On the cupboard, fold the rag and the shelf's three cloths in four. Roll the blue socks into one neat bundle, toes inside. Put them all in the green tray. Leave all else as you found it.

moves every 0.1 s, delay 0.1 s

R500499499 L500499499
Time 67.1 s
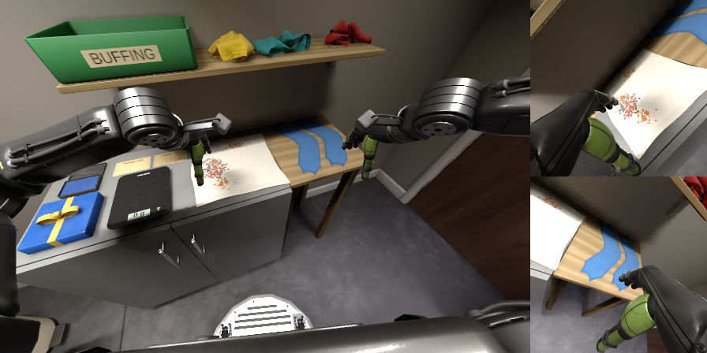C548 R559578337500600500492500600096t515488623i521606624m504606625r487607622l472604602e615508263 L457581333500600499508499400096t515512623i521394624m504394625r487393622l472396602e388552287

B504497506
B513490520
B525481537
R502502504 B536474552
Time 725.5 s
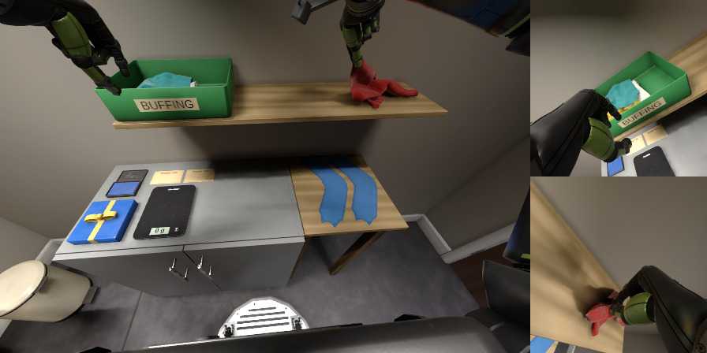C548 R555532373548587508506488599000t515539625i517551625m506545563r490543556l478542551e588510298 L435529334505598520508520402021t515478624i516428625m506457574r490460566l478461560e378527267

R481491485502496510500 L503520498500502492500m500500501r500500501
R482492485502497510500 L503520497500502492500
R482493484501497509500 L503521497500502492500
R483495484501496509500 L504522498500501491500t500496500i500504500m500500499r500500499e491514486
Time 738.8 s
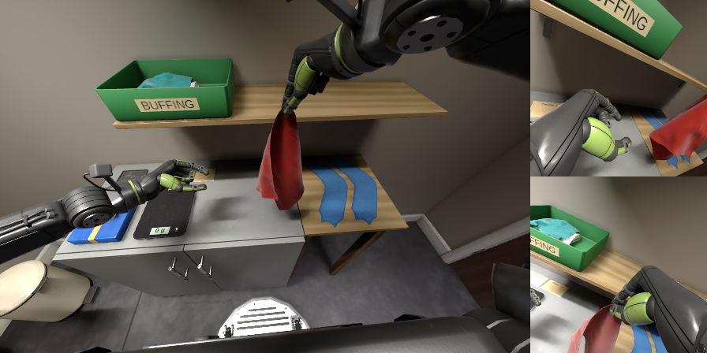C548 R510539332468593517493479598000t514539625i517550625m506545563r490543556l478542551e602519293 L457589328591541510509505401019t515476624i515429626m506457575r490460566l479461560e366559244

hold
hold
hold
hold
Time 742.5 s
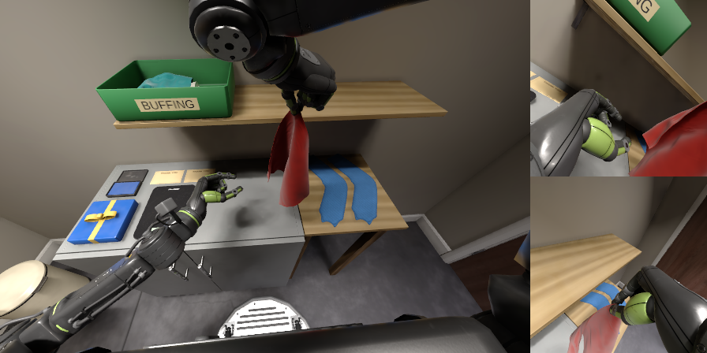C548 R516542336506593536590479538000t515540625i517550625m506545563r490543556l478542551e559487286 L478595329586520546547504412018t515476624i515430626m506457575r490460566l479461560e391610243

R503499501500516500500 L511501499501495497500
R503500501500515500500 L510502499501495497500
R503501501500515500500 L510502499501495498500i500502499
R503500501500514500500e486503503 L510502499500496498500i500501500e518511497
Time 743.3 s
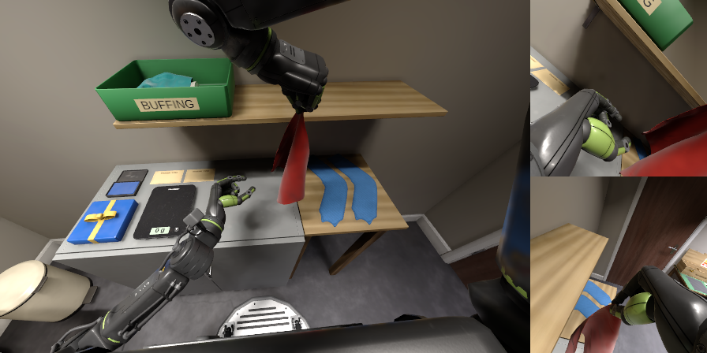C548 R519542337523593529597479491000t515540625i517550625m506545563r490543556l478542551e545488286 L486597330579513560560502420018t515476624i515430626m506457575r490460566l479461560e409623239

R503500501500508500500e488500497 L506500499500497499500
R502499500500506500500 L505500499501498499500
R502499499500505500500e492500498 L504500499
R502499499500504500500e493499497 L503500499500499499500
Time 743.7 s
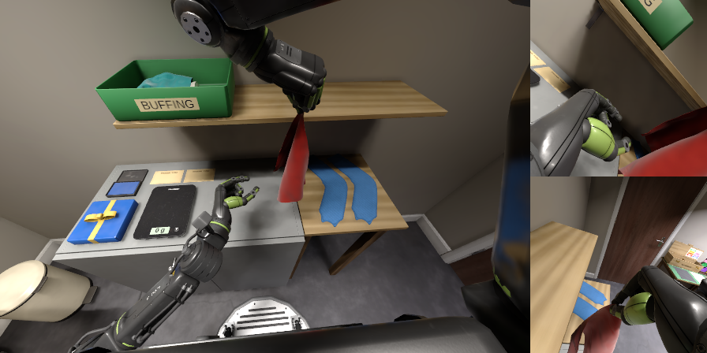C548 R519543338527593526595479479000t515540625i517550625m506545563r490543556l478542551e540489287 L488598330577511563563501422018t515476624i515430626m506457575r490460566l479461560e415626237

Re496500498
R501499499500501500500
hold
hold
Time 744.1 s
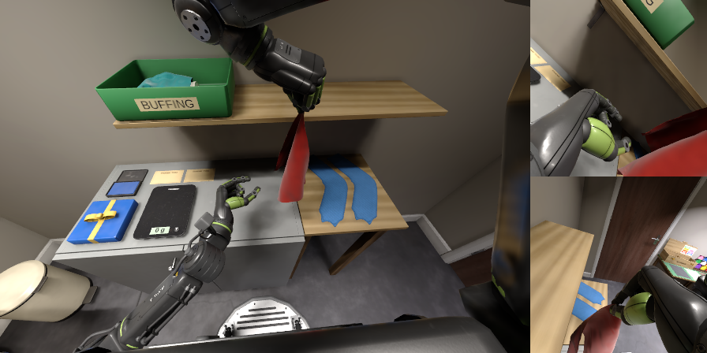C548 R519543338528593525594479475000t515540625i517550625m506545563r490543556l478542551e538489286 L488598330577510563564500423018t515476624i515430626m506457575r490460566l479461560e416626237

L501499499
hold
hold
hold
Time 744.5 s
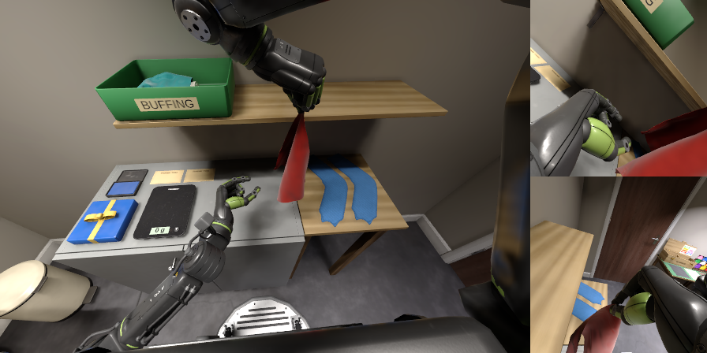C548 R519543338528593524594479475000t515540625i517550625m506545563r490543556l478542551e538489286 L488598330577510563564500423018t515476624i515430626m506457575r490460566l479461560e416626237

hold
hold
hold
hold
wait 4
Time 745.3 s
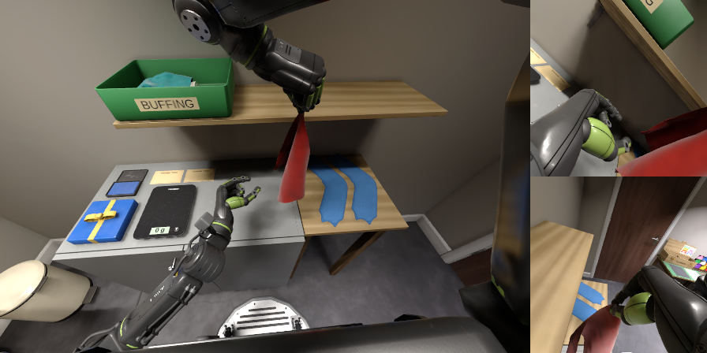C548 R519543338528593524594479475000t515540625i517550625m506545563r490543556l478542551e538489286 L488598330577510563564500423018t515476624i515430626m506457575r490460566l479461560e416626237

hold
hold
hold
hold
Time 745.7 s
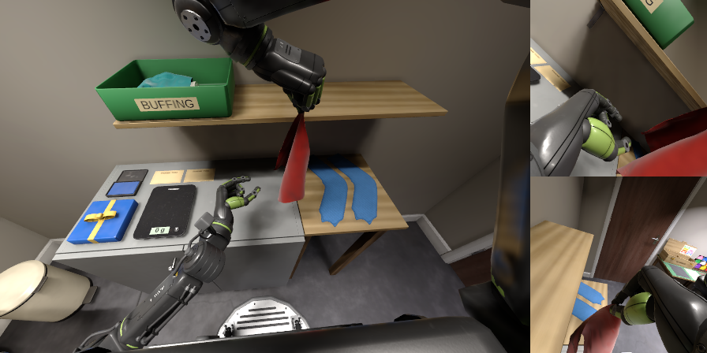C548 R519543338528593524594479475000t515540625i517550625m506545563r490543556l478542551e538489286 L488598330577510563564500423018t515476624i515430626m506457575r490460566l479461560e416626237

hold
hold
hold
hold
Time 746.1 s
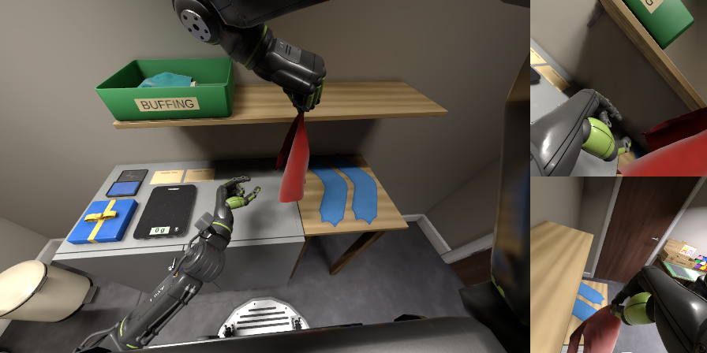C548 R519543338528593524594479475000t515540625i517550625m506545563r490543556l478542551e538489286 L488598330577510563564500423018t515476624i515430626m506457575r490460566l479461560e416626237

hold
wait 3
L502499500
L503499501
L505498503
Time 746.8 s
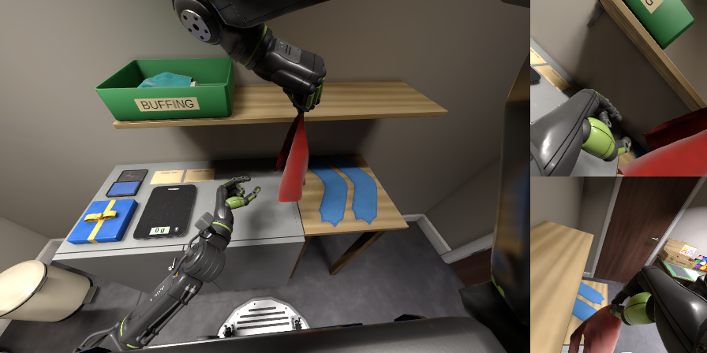C548 R519543338528593524594479475000t515540625i517550625m506545563r490543556l478542551e538489286 L489598330577510563564500423018t515476624i515430626m506457575r490460566l479461560e416626237

L506498504
L508498505501501500500
L509498506
L509498507
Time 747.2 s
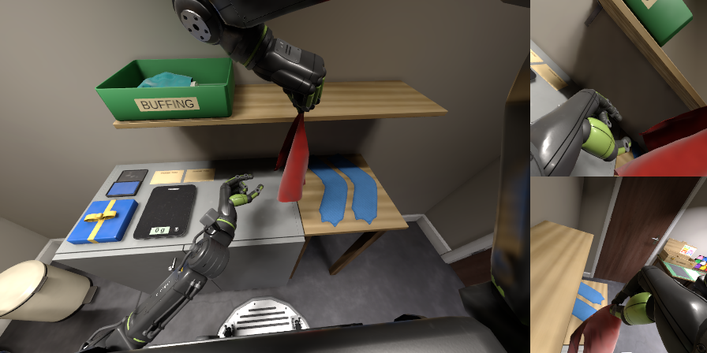C548 R519543338528593524594479475000t515540625i517550625m506545563r490543556l478542551e538489286 L491598332577510563563500423018t515476624i515430626m506457575r490460566l479461560e419627240

L510498508500501499500
L510498508501501499500
L510498507
L510498506e506499510
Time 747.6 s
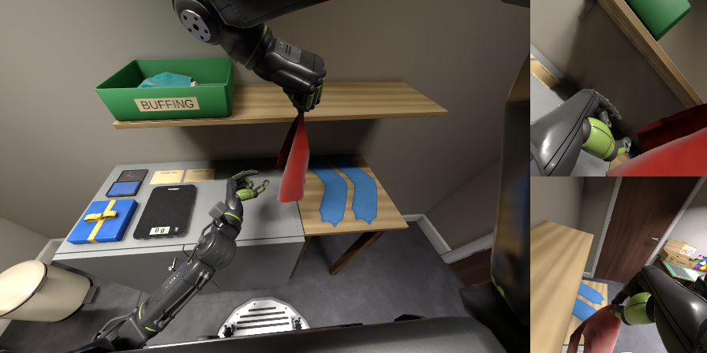C548 R519543338528593524594479475000t515540625i517550625m506545563r490543556l478542551e538489286 L495597336578508562562500422018t515476624i515430626m506457575r490460566l479461560e423628243

L509498507500501499500e504498511
L507497506
L506498505
L505498503
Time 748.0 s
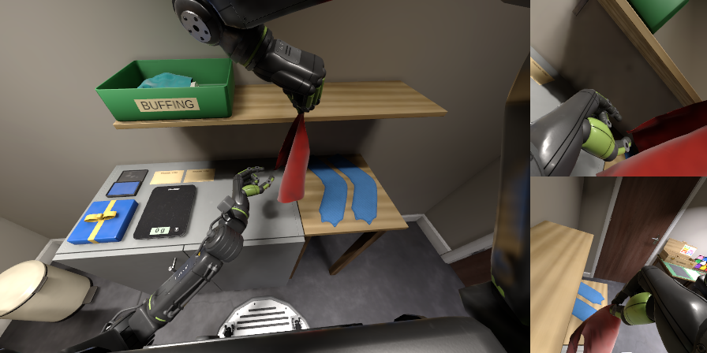C548 R519543338528593525594479475000t515540625i517550625m506545563r490543556l478542551e538489286 L499597339579507561562500421018t515476624i515430626m506457575r490460566l479461560e425628247

L503499501501501500500
hold
hold
L501499499
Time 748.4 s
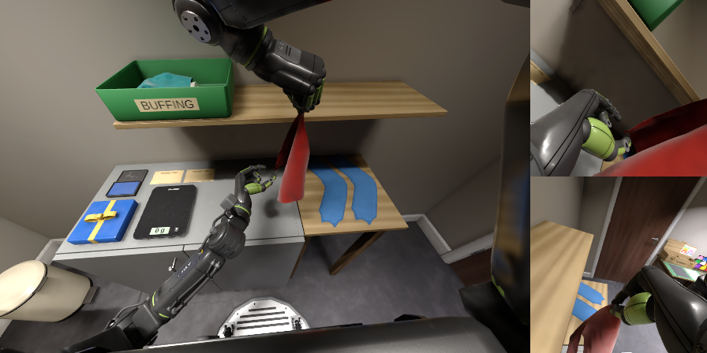C548 R519543338528593524594479475000t515540625i517550625m506545563r490543556l478542551e538489286 L500597340579507561561500421018t515476624i515430626m506457575r490460566l479461560e426628248

hold
hold
L501499500t500499501i500501500
L503499501t500501500i500502499
L505500503t500496500i500506499m500500499r500500499l500500499
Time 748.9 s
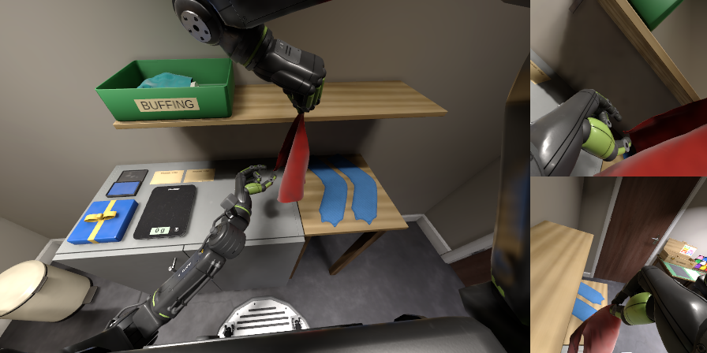C548 R519543338528593524594479475000t515540625i517550625m506545563r490543556l478542551e538489286 L500597341579507561561500421018t515476624i515430626m506457575r490460566l479461560e426628249

L507500504t500499500i500502500r500500499l501500500
L508500504t500495499i500504499m500500499l500500499
L508500505t500499500i500499500m500500501r500500501l500500501
L508500506m500500501
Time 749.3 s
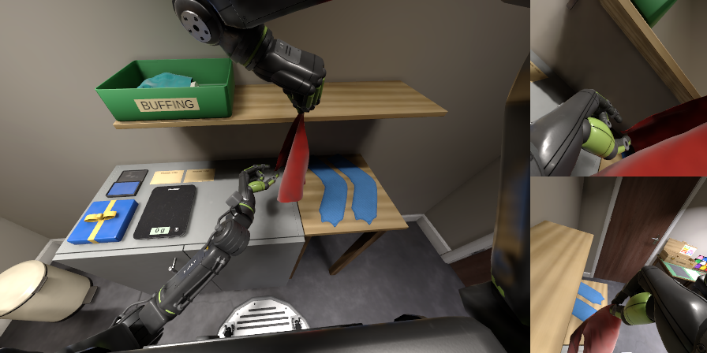C548 R519543338528593524594479475000t515540625i517550625m506545563r490543556l478542551e538489286 L503598343579507561561500421013t515474624i515434625m506457574r490460566l479461559e429628250

L508500506t500501500
L508500504t500496499i500504499m500500499r500500499l500500499
L507501504t499500500i500499500m499500500l500500499
L505500503t500496500i500503500m500500499
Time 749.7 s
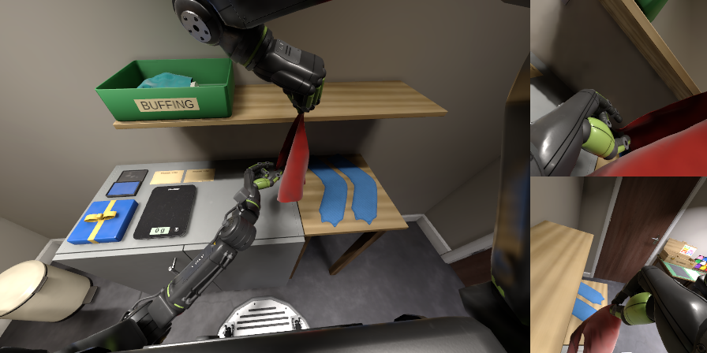C548 R519543338528593524594479475000t515540625i517550625m506545563r490543556l478542551e538489286 L506598345579507561561500421012t515472624i515434625m506457574r490460566l479461560e433628252

L503499501t500502501i500498501m500500501l500500501
L502499500t500497500i500503500m500500499l501500500e500499504
Lt500502500i500499500m500500501r500500501l501500500e499499504
L500499499
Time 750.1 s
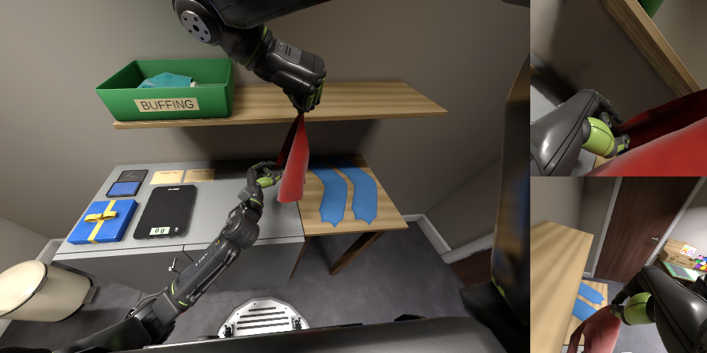C548 R519543338528593524594479475000t515540625i517550625m506545563r490543556l478542551e538489286 L508598347579507561561500421010t515471624i516435625m506457574r490460566l479461559e434628253

hold
hold
hold
L500498499t501497500i500502500m500500499r500500499
L500497499499500500500t501493499i501506499m500500497r500500498l500500498
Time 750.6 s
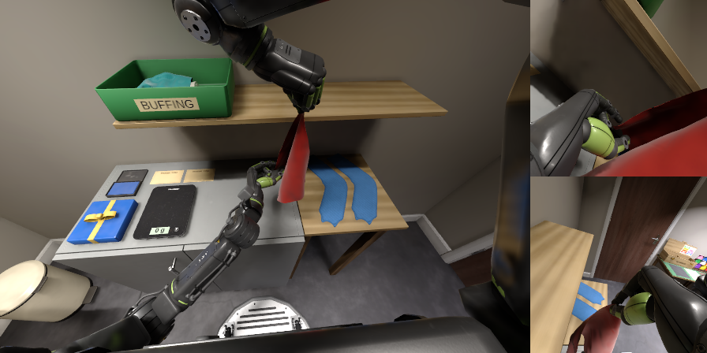C548 R519543338528593525594479475000t515540625i517550625m506545563r490543556l478542551e538489286 L507598347579507561561500421012t515473624i516434625m506457575r490460566l479461559e434628254

L500496498t500499500i500501500m500499500r499500500l500500501
L500496498t500496499i500504499m500500499r500500499l500500499
L499497498t499501500i499499500m500500501r500500501l500500501
L499497499t500497499i500504499m500500499r500500499l500500499
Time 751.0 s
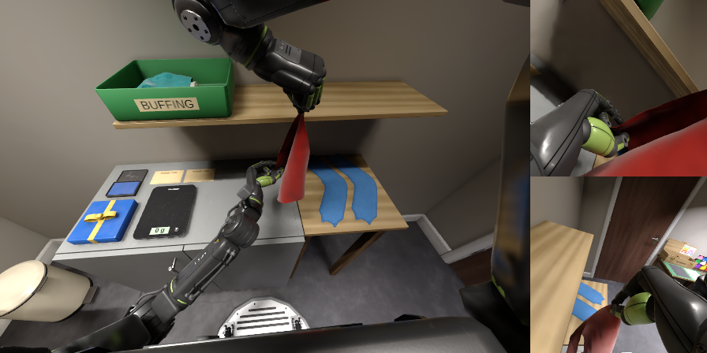C548 R519543338528593524594479475000t515540625i517550625m506545563r490543556l478542551e538489286 L507597346579507561561499421007t515469624i516437625m506456573r490460565l479461559e434627254

L500498499t501493498i501507498m500500497r500500497l500499498
Lt501492498i501508498l501500497
Lt499502502i499497502m500500502r500500502l500500502
Lt499504502i499496502r500500503l500500502
